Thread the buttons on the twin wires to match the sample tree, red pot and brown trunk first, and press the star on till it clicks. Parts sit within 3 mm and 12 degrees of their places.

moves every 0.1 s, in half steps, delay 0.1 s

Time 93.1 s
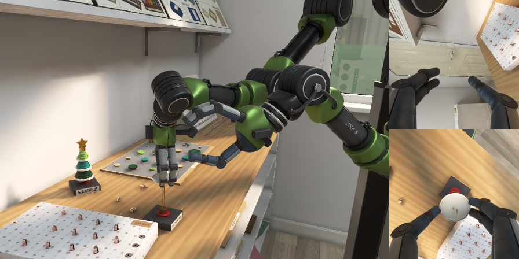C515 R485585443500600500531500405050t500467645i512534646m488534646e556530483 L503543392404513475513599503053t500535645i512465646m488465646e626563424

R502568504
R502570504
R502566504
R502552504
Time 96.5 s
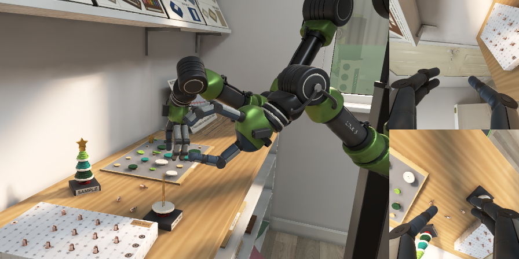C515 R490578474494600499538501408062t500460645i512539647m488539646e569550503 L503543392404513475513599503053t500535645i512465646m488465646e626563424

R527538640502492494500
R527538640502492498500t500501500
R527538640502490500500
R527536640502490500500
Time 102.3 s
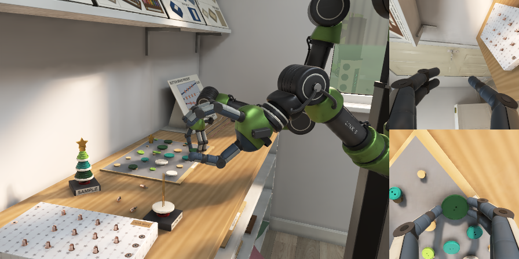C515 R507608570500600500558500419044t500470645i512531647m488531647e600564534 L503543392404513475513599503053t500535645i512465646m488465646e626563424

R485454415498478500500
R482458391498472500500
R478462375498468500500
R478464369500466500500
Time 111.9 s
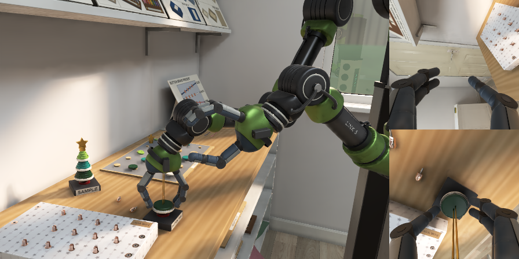C515 R485602442500600500597500525055t500464645i512536646m488535646e570550499 L503543392404513475513599503053t500535645i512465646m488465646e626563424

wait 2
R502486502
R502470502
R502440502
R500414502
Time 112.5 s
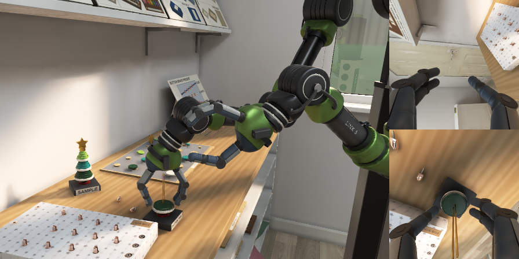C515 R485599442500600500597500525056t500463645i512536646m488536646e570550499 L503543392404513475513599503053t500535645i512465646m488465646e626563424

R500392502
R500386506500502500500
R500398526500510500500
R498422552502522500500
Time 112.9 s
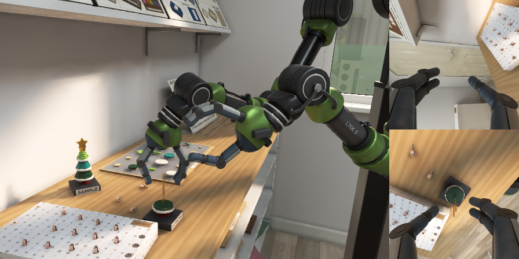C515 R485581443500600500597500523056t500463645i512536646m488536646e568548498 L503543392404513475513599503053t500535645i512465646m488465646e626563424

R496456583502534500500
R494484603500544500500
R493506615500548500500
R493518619500550500500
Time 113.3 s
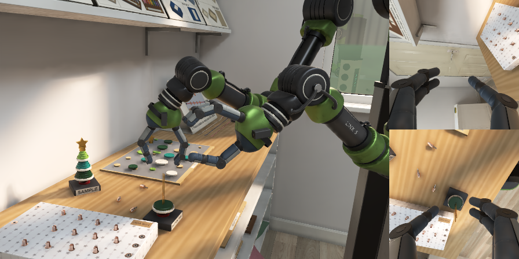C515 R484576455500600500600500506056t500463645i512536646m488536646e569549501 L503543392404513475513599503053t500535645i512465646m488465646e626563424

R493524621502550500500
R493524621502552500500t500501500i500499500m500499500
R491524619502552500500
R493526619500552500500
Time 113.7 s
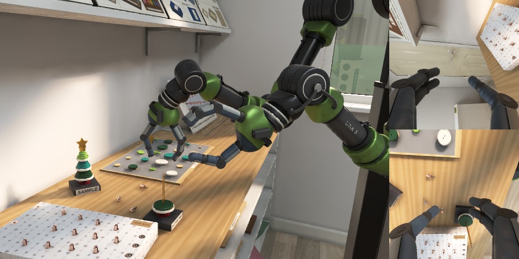C515 R482580474500600500597500477055t500463645i512536646m488535646e571553508 L503543392404513475513599503053t500535645i512465646m488465646e626563424

R491526619500550500500
R493524621500550500500
R493524621502550500500
R493524621502552500500
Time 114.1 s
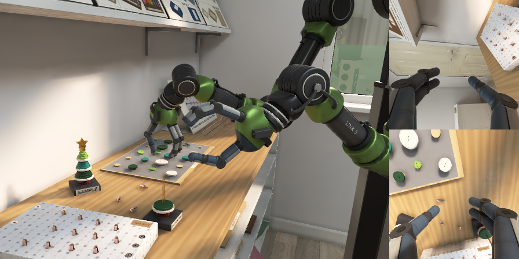C515 R481584493500600499587500451054t500464645i512535646m488535646e572555514 L503543392404513475513599503053t500535645i512465646m488465646e626563424

R493526619502552500500
R491526619502552500500
R491526619500550500500t500504500i500497500m500497500
R493526621500550500500t500500501i500499500m500500501
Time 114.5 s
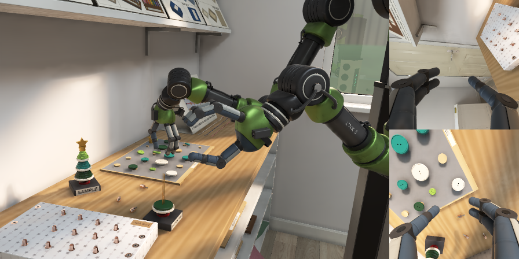C515 R479588512500600500569500428054t500464645i512535646m488535646e572556520 L503543392404513475513599503053t500535645i512465646m488465646e626563424

R493524619500550500500
R493524619502550500500t500499500m500501500
R491524619502552500500m500499500
R491524619502552500500
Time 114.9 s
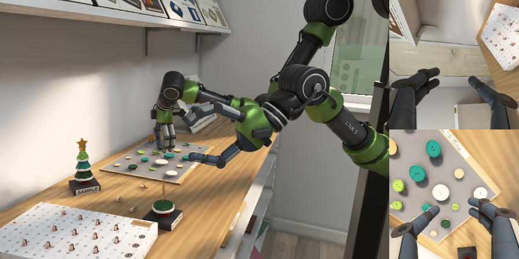C515 R478593531500600499547499412053t500464646i512534647m488535647e570555525 L503543392404513475513599503053t500535645i512465646m488465646e626563424

R491524619502552502500
R493524619502550502500t500501500i500499500m500499500
R493524619502550502500
R493524619500550500500
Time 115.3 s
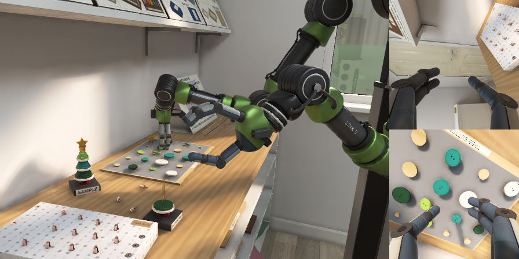C515 R476597551500600500519500402052t500465645i512534647m488534647e565553531 L503543392404513475513599503053t500535645i512465646m488465646e626563424

R493526619500550500500
R493524617500550500500
R493522611502548500500
R494518599502542500500
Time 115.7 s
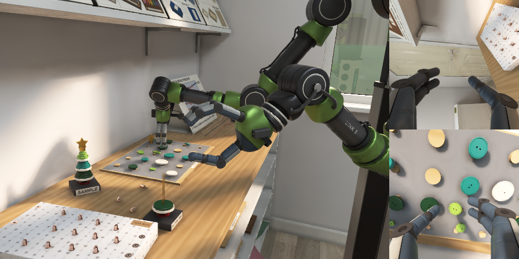C515 R474601570500600499491499400051t500466645i512533647m488533647e559549538 L503543392404513475513599503053t500535645i512465646m488465646e626563424

R496514579502534500500
R498510556500524502500
R500504532500514502500
hold
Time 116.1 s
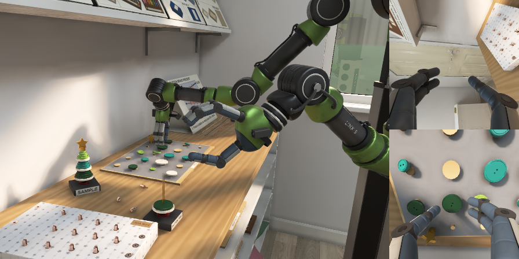C515 R473604582500600500473500404051t500466645i512533647m488533647e553543545 L503543393404513475513599503053t500535645i512465646m488465646e626563424

hold
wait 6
R502500498
R502500496
hold
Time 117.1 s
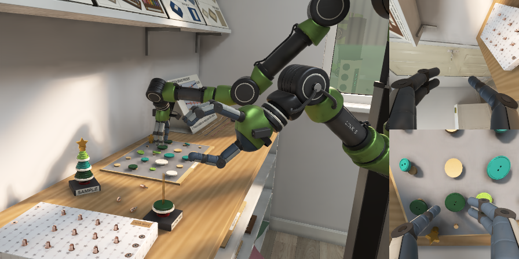C515 R473604583500600500471500404051t500466645i512533647m488533647e552542545 L503543393404513475513599503053t500535645i512465646m488465646e626563424

R502498498
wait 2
R502502500
R502510498m500499500
R502520498t500501500i500499500
